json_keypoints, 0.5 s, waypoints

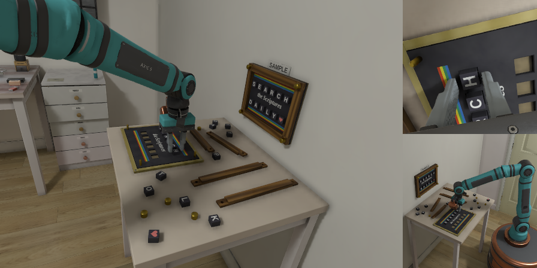R 494 443 814, 0 0 -100, -98 -20 0, 32. Camera 390 -291 1246, 22 87 -45, 97 -20 9
{"arm": {"points": [494.1, 443.6, 934.1, 519.4, 448.5, 814.1, 468.6, 437.9, 814.2]}}

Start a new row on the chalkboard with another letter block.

{"arm": {"points": [613.3, 588.4, 957.7, 638.8, 588.9, 837.6, 587.0, 587.1, 837.7]}}
